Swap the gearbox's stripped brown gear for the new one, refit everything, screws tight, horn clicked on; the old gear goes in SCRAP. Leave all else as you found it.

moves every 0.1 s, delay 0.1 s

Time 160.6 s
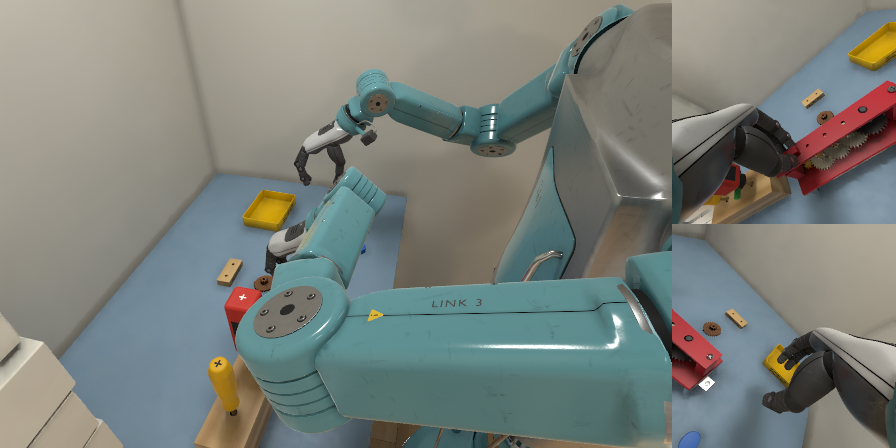C540 R488624433500600500401500517050t515514625i524579626m506579626e580599442 L479635370502600502599498487007t515464624i524443625m506441624e492574293

L500502500
L500501500
hold
hold
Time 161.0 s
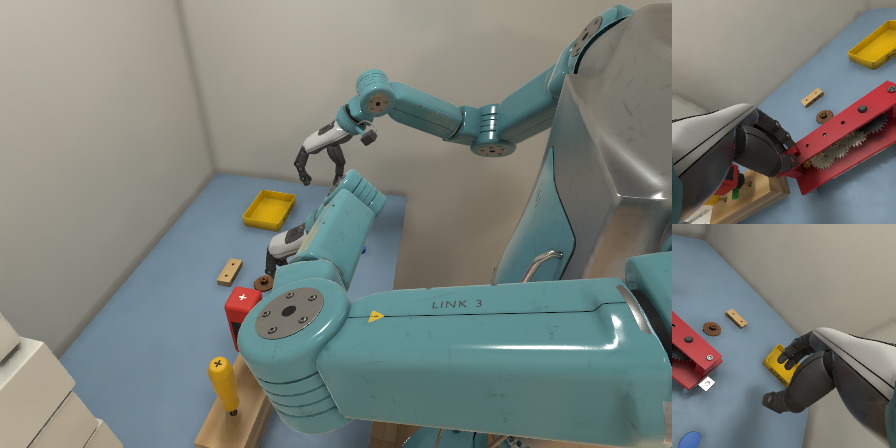C540 R488624433500600500401500517050t515514625i524579626m506579626e580599442 L479635370502600502599498487007t515464624i524443625m506441624e492575293

L500500500
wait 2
L500500501
L500501501
L501501501
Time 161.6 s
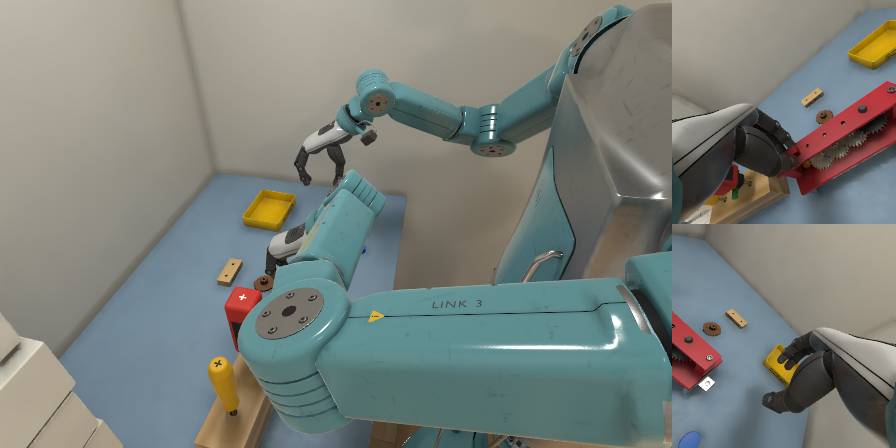C540 R488624433500600500401500517050t515514625i524579626m506579626e580599442 L479636370502600502599498487007t515464624i524443625m506441624e492575294

L501501501501500499500
L499500501
L498500501500501500500
L499500500
